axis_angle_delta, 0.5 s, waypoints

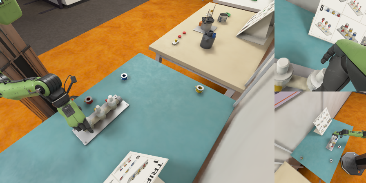R 540 -322 69, 10 11 -99, 73 -68 -1, 51, tips 15 2 125, 15 91 126, 6 44 74, -10 40 65. Base. Camera 835 -563 641, -15 61 -77, 98 20 -4

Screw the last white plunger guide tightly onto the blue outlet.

position: 4.0 -1.8 0.0; rotation: -0.78 0.56 -0.29 0.6; gripper: 4.9; thumb: 0.0 0.2 0.0; index: 0.0 -0.1 0.0; middle: 0.0 0.0 0.1; ring: 0.0 0.0 0.1
base: 0.0 0.0 0.0
